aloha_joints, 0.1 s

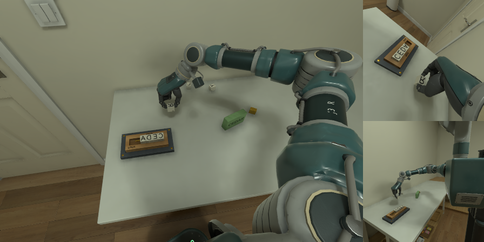R joints 87 63 -97 93 116 -54 -50, 539 -222 99, -1 -1 -100, 36 93 -1, 13, tips 15 25 124, 15 62 126, 7 44 65, -10 42 57, -21 41 52. Torso joints 661. Base. Head -29 52. Camera 119 -42 576, 54 -30 -79, -49 -87 0
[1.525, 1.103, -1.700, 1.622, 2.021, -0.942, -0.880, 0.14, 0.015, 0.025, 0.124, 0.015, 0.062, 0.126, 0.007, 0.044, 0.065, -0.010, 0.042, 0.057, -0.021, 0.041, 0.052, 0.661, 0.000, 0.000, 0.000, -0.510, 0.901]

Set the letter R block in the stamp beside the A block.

[1.485, 0.963, -1.638, 1.538, 2.120, -1.149, -1.202, 0.00, 0.016, 0.039, 0.121, 0.017, 0.049, 0.121, 0.007, 0.045, 0.064, -0.010, 0.042, 0.056, -0.021, 0.041, 0.051, 0.661, 0.000, 0.000, 0.000, -0.510, 0.901]
